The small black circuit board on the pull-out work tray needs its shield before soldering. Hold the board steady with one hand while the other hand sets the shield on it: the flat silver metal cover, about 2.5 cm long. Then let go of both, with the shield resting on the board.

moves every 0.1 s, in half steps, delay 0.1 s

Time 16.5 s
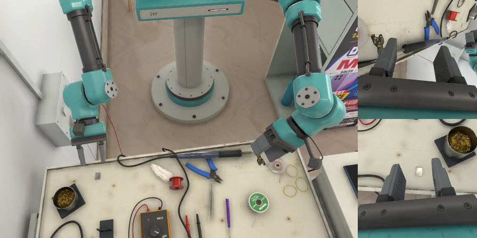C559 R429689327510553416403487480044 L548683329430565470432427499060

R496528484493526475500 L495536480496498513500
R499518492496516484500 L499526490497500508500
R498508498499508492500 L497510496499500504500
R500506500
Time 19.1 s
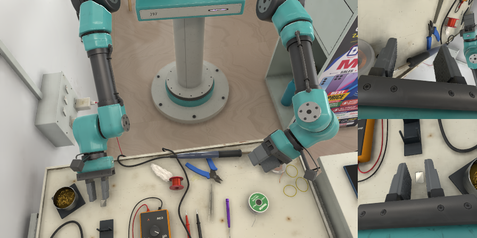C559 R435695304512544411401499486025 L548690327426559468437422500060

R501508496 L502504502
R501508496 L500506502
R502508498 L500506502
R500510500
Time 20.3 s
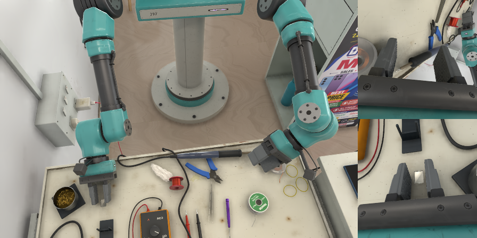C559 R436699303512544411401499486025 L548691327426560468437422500060

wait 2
R500498500500500500497 L500504500
L500508500
L500508500
R500500500500500500497 L500506500
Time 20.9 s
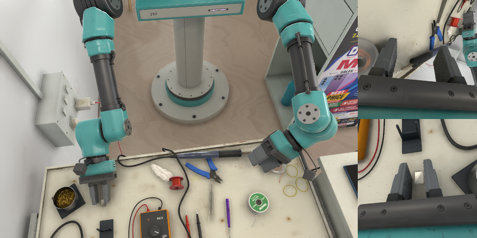C559 R436699303512544411401499486022 L548692327426560469437422500060

L500506500
R500500500500500500497
L500504500
R500500500500500500497 L500504500
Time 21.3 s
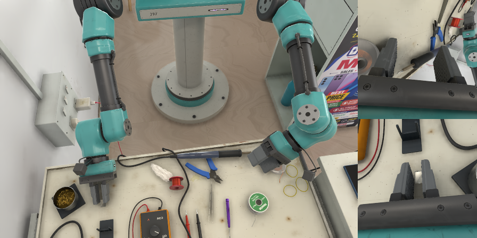C559 R436699303512544411401499486016 L548692327426559468437422500060

hold
hold
R502488500
R510472503500498500500
R532456512502494502500
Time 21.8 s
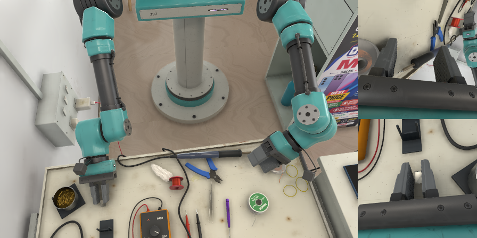C559 R436697303512544411401499486016 L548693327426560469437422500060

R555448521504490503500
R576452528507488505500
R591462534509484505500
R600472537509482505500
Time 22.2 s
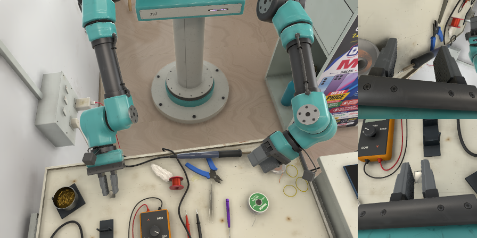C559 R450687308518547414402497479016 L548693327426559469437422500060

R602478539509480505500
R604484539508480503500
R604488539508480503500
R608494540508478503500
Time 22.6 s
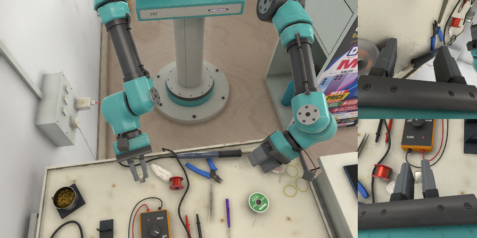C559 R472682317528553420407496464016 L548693327426559469437422500060

R604496539506478501500
R608498538504478499500
R606502540504478499500
R606506540502476500500
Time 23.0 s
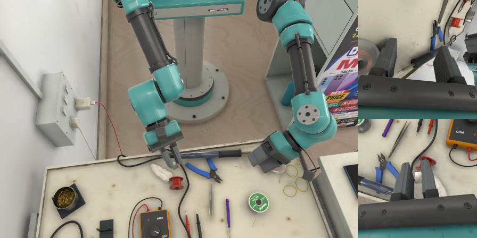C559 R495682325540557428414497450016 L548693327426559469437422500060

R604508541502476498500
R604512541501476496500
R602512539501474494500
R600518537503472492500
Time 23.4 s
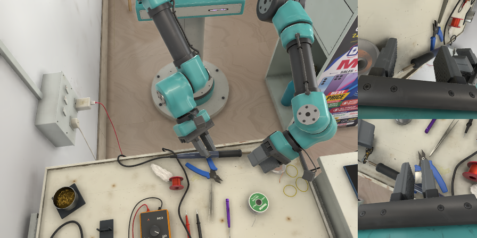C559 R518684335549557434422495438016 L548693327426559468437422500060

R597522536505472489500
R585522529504474487500
R570518523506474487500
R546516514509476489500
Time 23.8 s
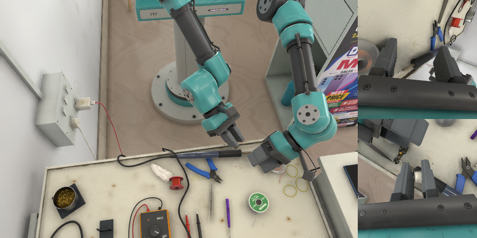C559 R538688343557554438429494429016 L548693327426559468437422500060

R527508507
R510504501
hold
R504502497
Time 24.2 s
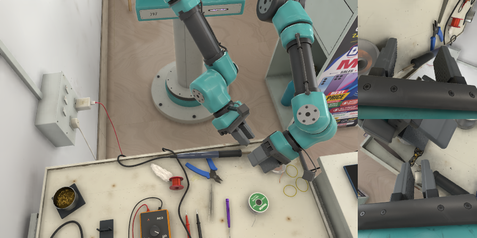C559 R543690344559553439432493427016 L548692327426559468437422500060

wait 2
R506502497513484490500
R506502499
R506500503515482492500
R505498507520482495500
R501494504520482497500
R497492504524484499500
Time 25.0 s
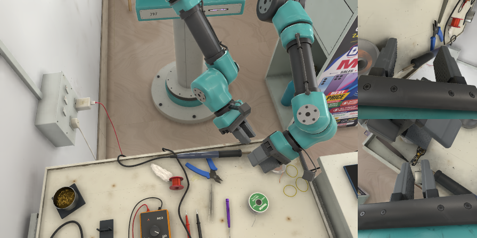C559 R543690346558556441433493426016 L548692327426560469437422500060

R501488504522484497500
R500488502524484499500
R502480500522484499500
R499482496522484499500
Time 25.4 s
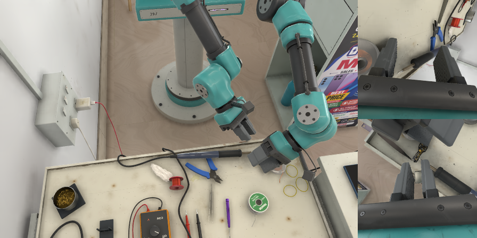C559 R544688347556561444433494426016 L548693327426560469437422500060

R501480496518484498500
R499488494
R501486494513486494500
hold
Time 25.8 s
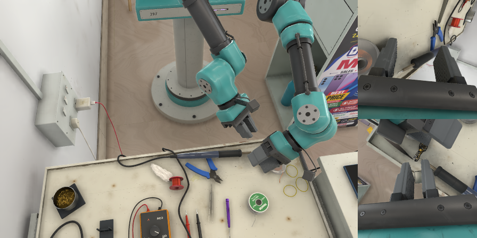C559 R544685347552566446433493426016 L548692327426560469437422500060

hold
R499496494516486496500
R499500492520488499500
R497510492523490503500
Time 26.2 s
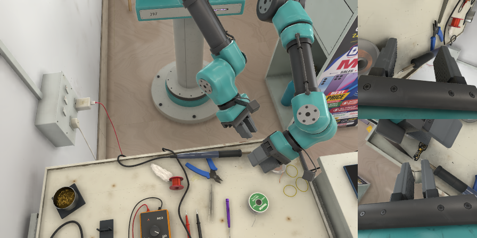C559 R544685347551568447432493427016 L548692327426560468437422500060

R495516493525490505500
R506512499521490505500
R508506501511496507500
R500504498
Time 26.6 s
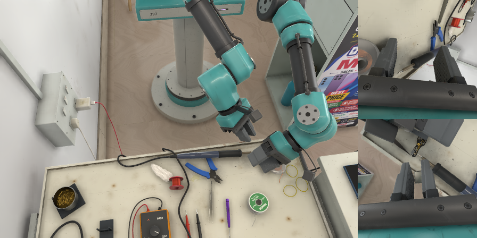C559 R543688346548577459435500424016 L548693327426560468437422500060

hold
hold
hold
R500502500497500494500
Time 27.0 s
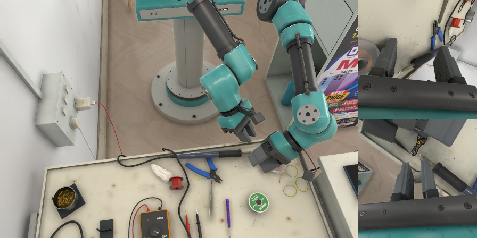C559 R543688346548578459435499424016 L548693327426560469437422500060

R502504498492500489500
R505508493488498485500
R507510491485496482500
R512514484485498480500
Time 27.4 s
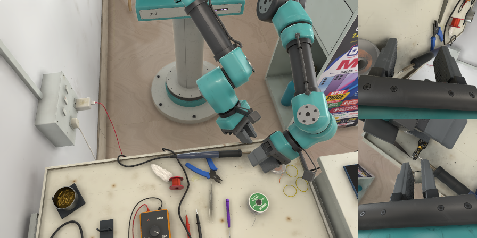C559 R544689345556568453436500423016 L548693327426560468437422500060

R523518475483498480500
R530520470485498482500
R528520470490498487500
R527518474493498493500
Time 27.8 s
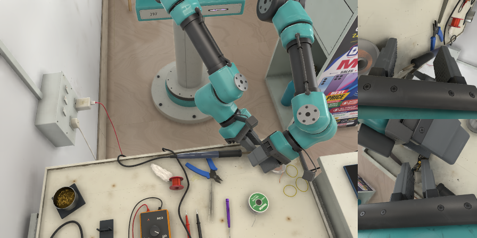C559 R550694338565555447437500423016 L548693327426560468437422500060

R521520479
R516520486497500496500
R511518492
R505514495500500500500
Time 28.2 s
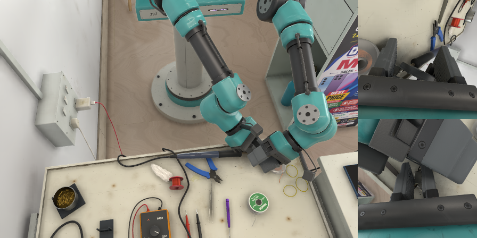C559 R553698336566553447437500422016 L548693327426560469437422500060

R504510497
hold
R502504500
hold
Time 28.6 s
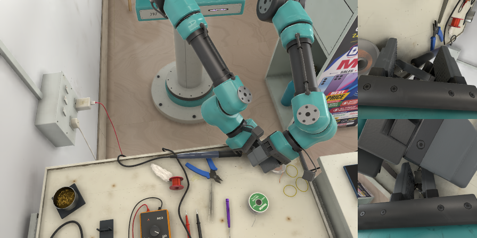C559 R554699335566553447437500422016 L548693327426560468437422500060

hold
hold
R500504500500500500505
hold
hold
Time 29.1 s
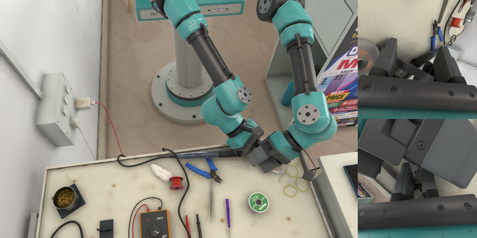C559 R554699335566553447437500422020 L548693327426560468437422500060

hold
hold
R500498500
R500496500
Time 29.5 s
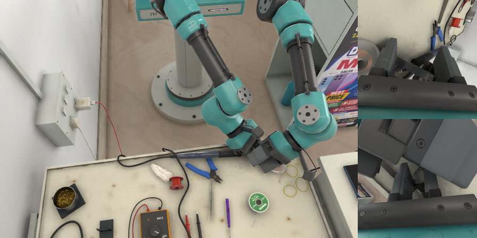C559 R554699335566553447437500422021 L548693327426560468437422500060

R500494500
R496492503
R493486507
R483480512 L500502500
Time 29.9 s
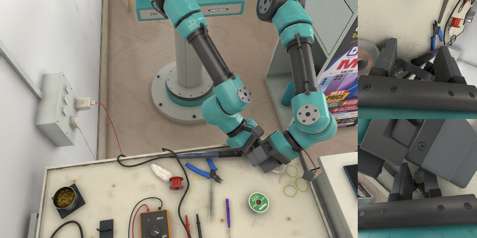C559 R553698336566554447437500422021 L548693327426560468437422500060

R474480520 L500496500
R465482527 L502488502
R460482532 L504476501
R458480534 L511468505
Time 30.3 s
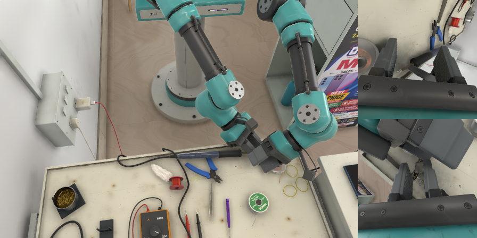C559 R546693341565553446437500423021 L548690327426559468437422500060

R460480534 L519464508
R465480527 L525462509
R478484517 L528470510
R491490509 L526478511
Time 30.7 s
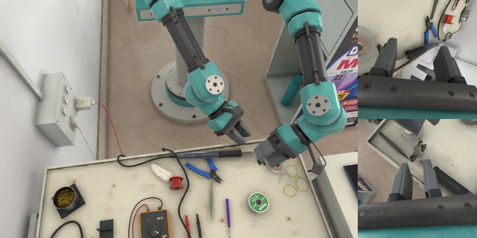C559 R539689347565553446437500423021 L552683329426559468437422500060

R497498504 L519486508
L509494505
hold
hold
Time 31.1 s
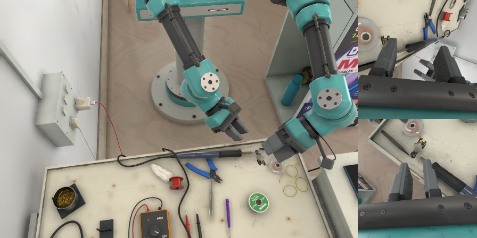C559 R539688348566553447437500422021 L556681331426560468437422500060

hold
hold
hold
hold
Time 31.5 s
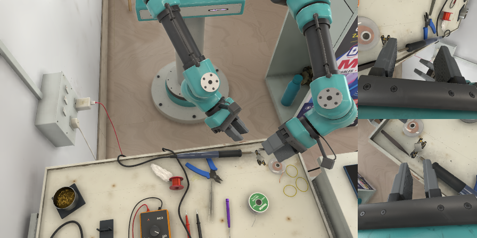C559 R539688348566554447437500422021 L556681331426560469437422500060

hold
hold
hold
hold
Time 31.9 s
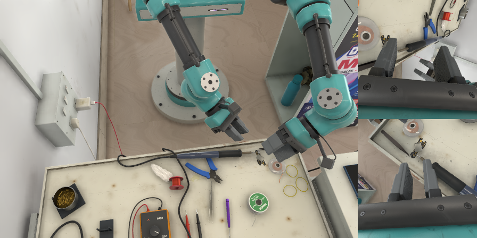C559 R539688348566554447437500422021 L556681331426560469437422500060

done
